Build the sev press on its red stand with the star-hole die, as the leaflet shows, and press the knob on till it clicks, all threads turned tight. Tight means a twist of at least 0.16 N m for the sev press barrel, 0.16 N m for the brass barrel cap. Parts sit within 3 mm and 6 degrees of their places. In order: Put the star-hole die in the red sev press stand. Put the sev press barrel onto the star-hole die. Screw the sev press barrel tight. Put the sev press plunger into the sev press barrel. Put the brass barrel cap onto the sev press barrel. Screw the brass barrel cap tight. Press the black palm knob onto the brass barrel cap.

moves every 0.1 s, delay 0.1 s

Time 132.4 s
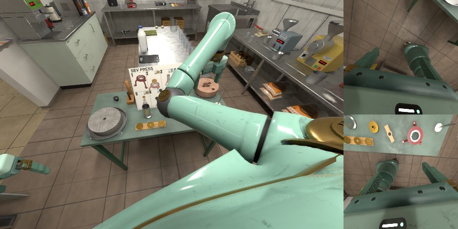C552 R542587361500600500590499543110e501564309 L380609266500600501590500543110e371559193

hold
B501499499
B503498495
B505496489
B508493484
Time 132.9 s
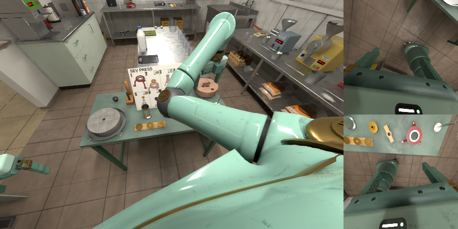C552 R542587361501600501590499543110e500564309 L380609266500600501590500543110e371559193

B511490479
R501500501 L501499501 B514488474
B516486469
B519484464
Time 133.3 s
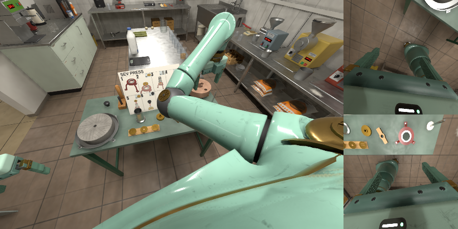C552 R542587361501600501590499543110e500564308 L380609266500600501590500543110e371559191

B521483460
B522481456
B524479452
B526477449
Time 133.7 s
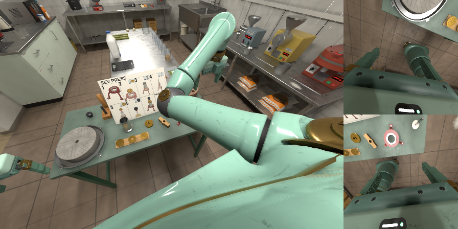C552 R542587361501600501590499543110e501563309 L380609266500600501590500543110e371559194

B527476447
B528475445
B529474443
B529474442
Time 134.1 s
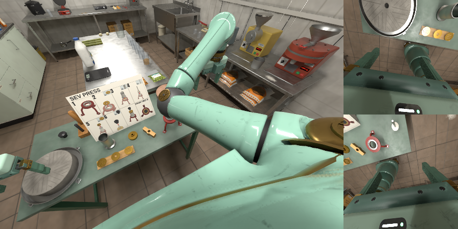C552 R542587361501600500590499543110e499563307 L380609266500600501590500543110e371559189

B530473442
B530473442
B529474442
B529474443
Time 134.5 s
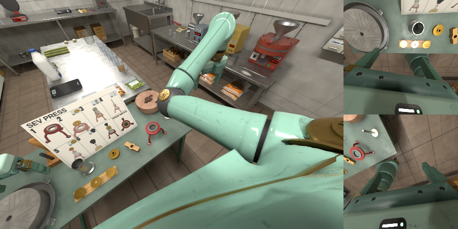C552 R542587361500600500590499543110e499563307 L380609266500600500590500543110e371559188

B528475445
B527476447
B526477449
B525478452
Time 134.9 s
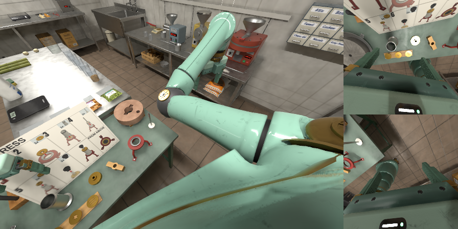C552 R542587361500600500590499543110e499563307 L380609266500600500590500543110e371559189

B523480455
B521482459
B519484463
B517486468
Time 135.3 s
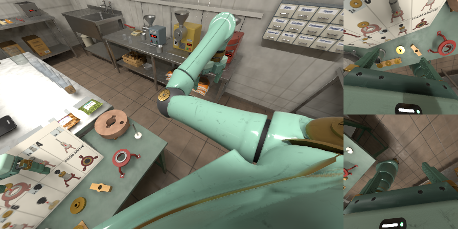C552 R542587361500600500590499543110e499563308 L380609266500600500590500543110e371559190

B514488472
B512490477
B509492483
B506495489
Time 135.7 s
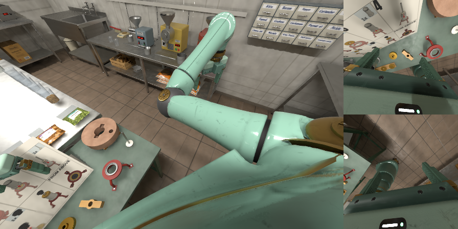C552 R542587361500600500590499543110e500563308 L380609266500600500590500543110e371559192

B503497494
hold
hold
hold
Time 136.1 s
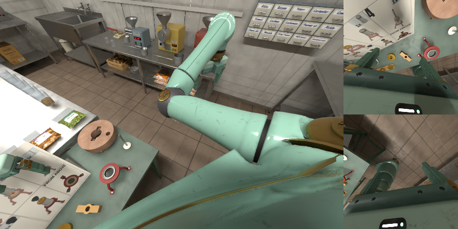C552 R542587361500600500590499543110e501563309 L380609266500600501590500543110e371559193

hold
L501500492500497500495
L503500482500494500483
L504501469500489500500
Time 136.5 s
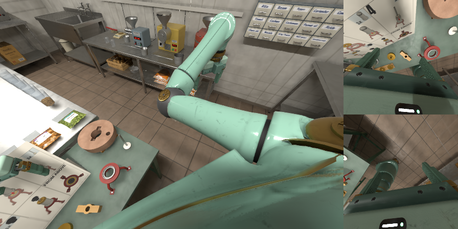C552 R542587361501600500590499543110e501563309 L381610264500600501589500546094e371558192

L504503459500484500488
L504504454500483500500
L503506453500483500491
L502508453500482500500
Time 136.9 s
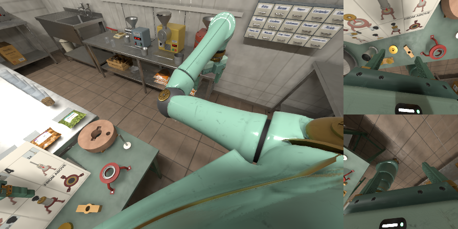C552 R542587361500600500590499543110e501563309 L382612245499600501575500567072e373535175

L502509454500482500500
L502511454500482500500
L502513454500482499500
L502515455500483499500
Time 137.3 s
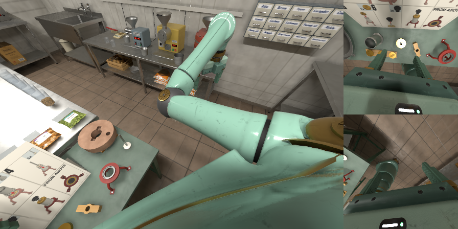C552 R542587361500600500590499543110e501563309 L383616227499600501557500582072e378519169

L502517456500483500500
L502519457500482500500
L503522459500482500500
L504525461499482500500
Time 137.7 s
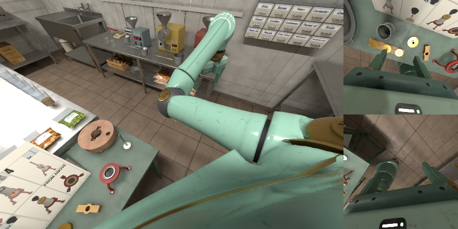C552 R542587361500600500590499543110e501563309 L384626207500600501531499595072e384510165

L505528463499482500500
L507531466500483500500
L508535471500483500500
L511539477500482500500
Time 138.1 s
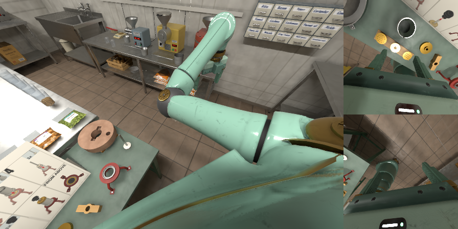C552 R542587361500600500590499543110e501563309 L386640193500600501505499600072e383518163

L512540484499483500500
L512537492499485500500
L510531497500487500500
L508521500500491501500
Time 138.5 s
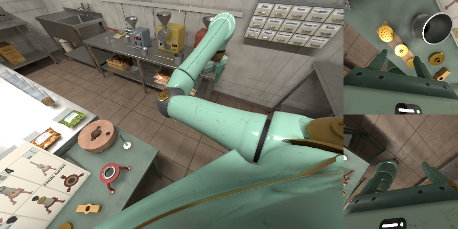C552 R542587361500600500590499543110e501563309 L391656189500600500483500598072e379532164

L506513501500494501500
L503507501500496500500
L502504500
hold
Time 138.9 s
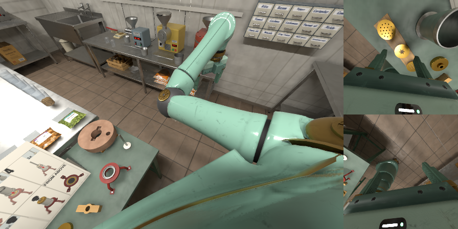C552 R542587361500600500590499543110e501563309 L392659189500600500477500597072e378536165

hold
L500500500
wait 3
L500508503500500500494
L501517505
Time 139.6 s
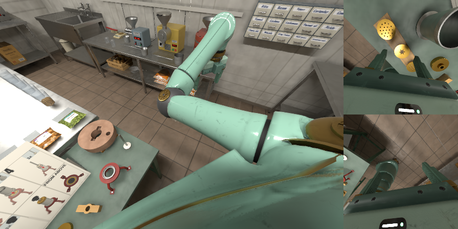C552 R542587361500600500590499543110e501563309 L393661189500600500477500597066e377538167

L501519504500500500497
L500514501500500500496
L500509499
L501506499
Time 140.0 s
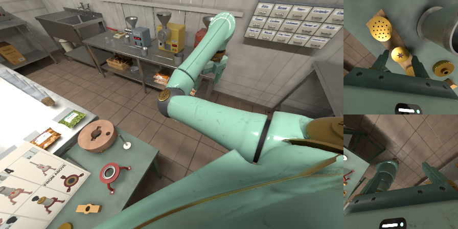C552 R542587361501600500590499543110e501563309 L393668190500600500477500597062e375544171

L501503500
L500501500
hold
L500500499500500500494
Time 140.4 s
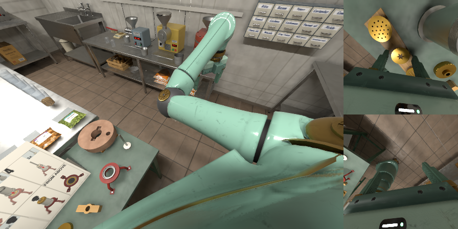C552 R542587361501600500590499543110e501563309 L393669190500600500477500597062e375545171

hold
L500500500500500500494
hold
L500500500500500500494
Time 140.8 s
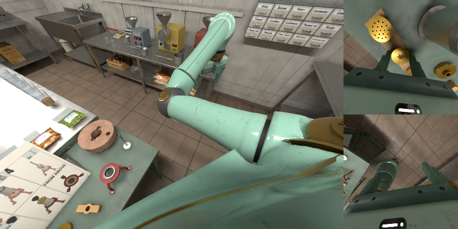C552 R542587361501600500590499543110e501563309 L393669190500600500477500597050e375545171

hold
L500499500500500500494
hold
L500500500500500500494
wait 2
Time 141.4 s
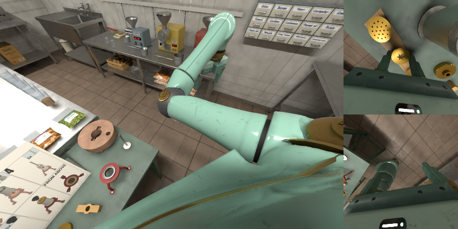C552 R542587361501600500590499543110e501563309 L393669190500600500477500597047e375545171

L501493500500501500500
L502486502500504500500
L506479514500507500500
L511476529500510500500
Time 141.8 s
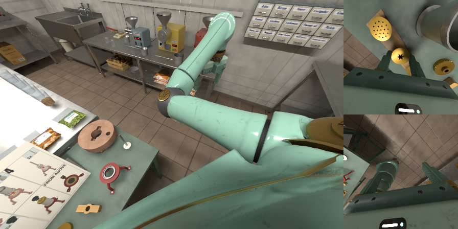C552 R542587361501600500590499543110e501563309 L393665191500600500480500598047e376543170

L515477540500512500500
L517479546500514500500
L519481550500514500500
L520483551500514500500
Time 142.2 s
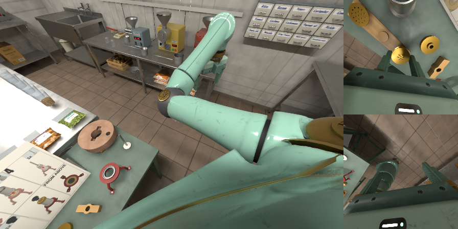C552 R542587361501600500590499543110e501564309 L401654211500600500501500600047e375543172

L519485550500514499500
L519486550500514499500
L520486551500514500500e491522538
L519487552500514500500e492520545
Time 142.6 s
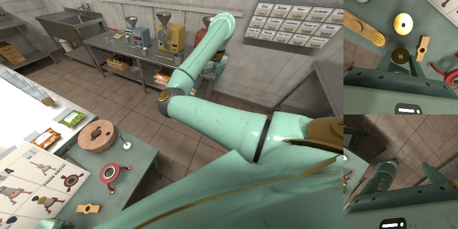C552 R542587361501600501590499543110e501564309 L408648230500600500519500598047e372550180

L519487552500514500500
L520489551501514500500
L520490551501514500500
L519491552500514499500
